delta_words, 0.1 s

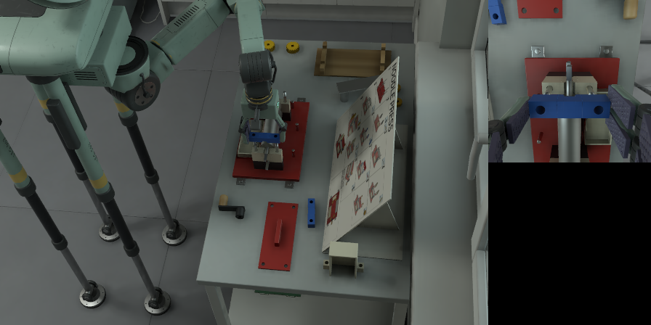R -100 1410 1130, 0 100 0, -99 0 16, 77. Base. Camera 1560, -9 80 59, 99 11 0

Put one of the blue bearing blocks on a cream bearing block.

R down 1 tipaway 0 close 10 B500500500
